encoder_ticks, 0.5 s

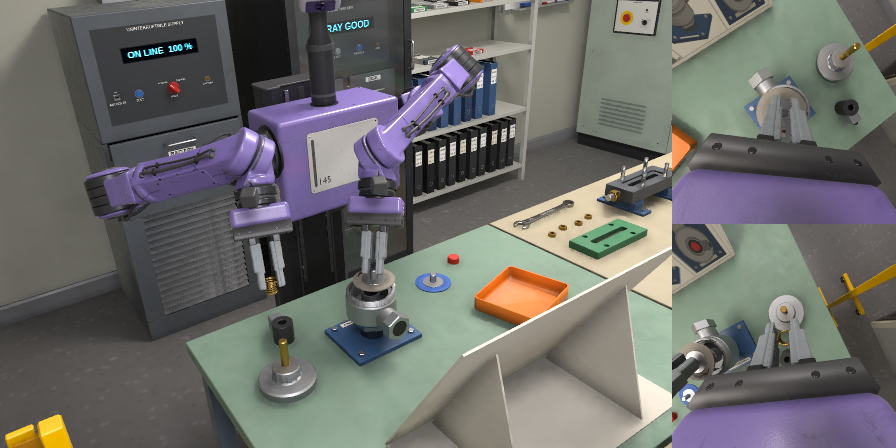R joints 106 83 95 121 43 109 19, 490 -380 177, 46 -15 -88, -30 -95 0, 19. L joints 126 -7 65 78 100 52 22, 519 -198 148, 39 -38 -84, -70 -71 0, 13. Torso joints 675. Camera 1247 -690 666, -78 45 -44, 53 85 -7
3251,2995,3126,3426,2541,3291,2259,19,3482,1966,2785,2935,3181,2643,2304,13,675

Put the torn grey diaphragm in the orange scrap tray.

3251,2996,3125,3427,2541,3290,2260,0,3562,2156,2714,3111,3155,2630,2378,0,675
